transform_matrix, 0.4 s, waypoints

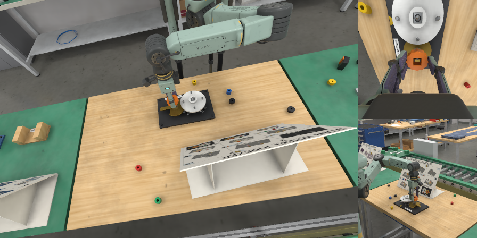R 573 -196 97, 0 0 -100, 100 0 0, 49. Base. Camera 1009 -138 674, -50 -6 -86, 13 98 -14
matrix: 0.000 1.000 -0.004 0.573 1.000 0.000 -0.001 -0.196 -0.001 -0.004 -1.000 0.097; gripper: 0.049
base: 0.000 0.000 0.000

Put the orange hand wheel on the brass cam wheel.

matrix: 0.003 1.000 0.001 0.573 1.000 -0.003 -0.005 -0.195 -0.005 0.001 -1.000 0.070; gripper: 0.040
